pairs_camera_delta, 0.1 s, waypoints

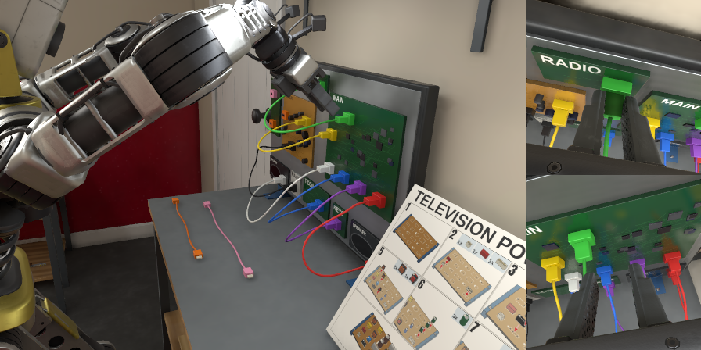R 122 -132 818, 65 58 49, 36 33 -87, 30. L 110 -214 976, 69 55 48, 35 33 -88, 17. Base. Camera 524, 1 -94 -35

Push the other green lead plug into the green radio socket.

R: position x=+1 y=+1 z=+1 rotation rx=-0.7 ry=+0.6 rz=+0.4 | L: position x=+1 y=+0 z=+1 rotation rx=+0.3 ry=+0.1 rz=-0.8 grip=-17 | base forward=+0 left=+0 turn_left=+0.0
